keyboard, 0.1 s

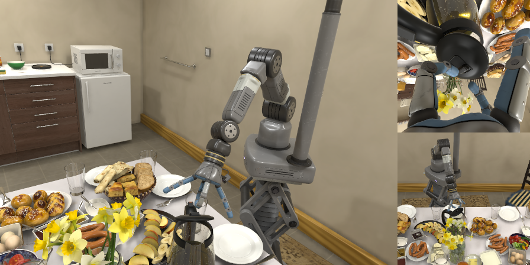R 28 488 658, -30 81 -50, 5 -51 -86, 28, tips 0 -21 111, 96 0 109, 0 21 111, -96 0 109. Camera 749, 3 37 93, 100 -7 0

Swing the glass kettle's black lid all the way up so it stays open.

> a2 f4 s2 k1 e1 l1
